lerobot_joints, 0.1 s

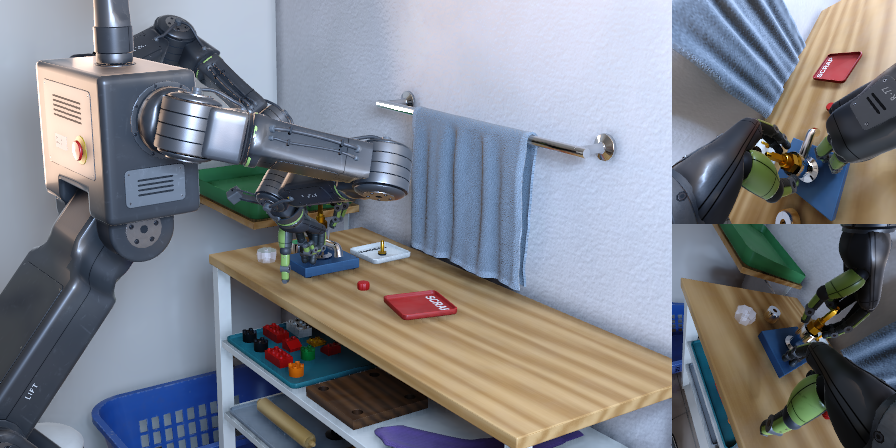R joints 75 27 -110 120 -158 64 -96, 389 7 34, 6 4 -100, 86 50 7, 92, tips 15 -7 124, 24 101 125, 6 100 125, -10 40 66, -21 39 60. L joints 106 30 -129 108 58 -29 56, 484 61 104, 1 1 -100, -74 68 0, 39, tips 15 -20 124, 24 -74 126, 6 -74 125, -10 -40 66, -21 -39 60. Torso joints 383. Base. Camera -691 -1605 681, 57 78 -28, 81 -59 0
{"right_j1.pos": 74.9, "right_j2.pos": 26.9, "right_j3.pos": -110.0, "right_j4.pos": 119.7, "right_j5.pos": -158.4, "right_j6.pos": 64.1, "right_j7.pos": -95.6, "right_grip.pos": 96, "right_thumb_x.pos": 15.3, "right_thumb_y.pos": -6.8, "right_thumb_z.pos": 124.1, "right_index_x.pos": 24.1, "right_index_y.pos": 100.6, "right_index_z.pos": 125.3, "right_middle_x.pos": 6.2, "right_middle_y.pos": 100.3, "right_middle_z.pos": 125.0, "right_ring_x.pos": -9.9, "right_ring_y.pos": 39.7, "right_ring_z.pos": 66.1, "right_little_x.pos": -21.3, "right_little_y.pos": 39.0, "right_little_z.pos": 59.9, "left_j1.pos": 106.3, "left_j2.pos": 30.4, "left_j3.pos": -129.1, "left_j4.pos": 107.6, "left_j5.pos": 58.4, "left_j6.pos": -28.9, "left_j7.pos": 56.4, "left_grip.pos": 41, "left_thumb_x.pos": 15.0, "left_thumb_y.pos": -19.9, "left_thumb_z.pos": 123.9, "left_index_x.pos": 24.1, "left_index_y.pos": -74.2, "left_index_z.pos": 125.7, "left_middle_x.pos": 6.3, "left_middle_y.pos": -73.7, "left_middle_z.pos": 125.0, "left_ring_x.pos": -9.8, "left_ring_y.pos": -40.0, "left_ring_z.pos": 65.7, "left_little_x.pos": -21.0, "left_little_y.pos": -38.8, "left_little_z.pos": 59.6, "t1.pos": 383.3, "forward.pos": 0.0, "left.pos": 0.0, "turn_left.pos": 0.0}

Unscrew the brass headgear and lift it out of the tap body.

{"right_j1.pos": 74.9, "right_j2.pos": 26.7, "right_j3.pos": -110.2, "right_j4.pos": 119.0, "right_j5.pos": -156.8, "right_j6.pos": 63.7, "right_j7.pos": -96.1, "right_grip.pos": 94, "right_thumb_x.pos": 15.3, "right_thumb_y.pos": -6.9, "right_thumb_z.pos": 124.1, "right_index_x.pos": 24.1, "right_index_y.pos": 100.6, "right_index_z.pos": 125.3, "right_middle_x.pos": 6.1, "right_middle_y.pos": 95.8, "right_middle_z.pos": 126.2, "right_ring_x.pos": -10.2, "right_ring_y.pos": 39.8, "right_ring_z.pos": 66.4, "right_little_x.pos": -20.6, "right_little_y.pos": 39.2, "right_little_z.pos": 59.9, "left_j1.pos": 109.7, "left_j2.pos": 28.3, "left_j3.pos": -134.6, "left_j4.pos": 105.0, "left_j5.pos": 69.9, "left_j6.pos": -19.7, "left_j7.pos": 41.4, "left_grip.pos": 41, "left_thumb_x.pos": 15.1, "left_thumb_y.pos": -20.0, "left_thumb_z.pos": 123.9, "left_index_x.pos": 23.4, "left_index_y.pos": -75.0, "left_index_z.pos": 125.2, "left_middle_x.pos": 6.3, "left_middle_y.pos": -74.1, "left_middle_z.pos": 124.8, "left_ring_x.pos": -9.8, "left_ring_y.pos": -39.9, "left_ring_z.pos": 65.3, "left_little_x.pos": -20.8, "left_little_y.pos": -38.7, "left_little_z.pos": 59.6, "t1.pos": 383.0, "forward.pos": 0.0, "left.pos": 0.1, "turn_left.pos": 0.0}
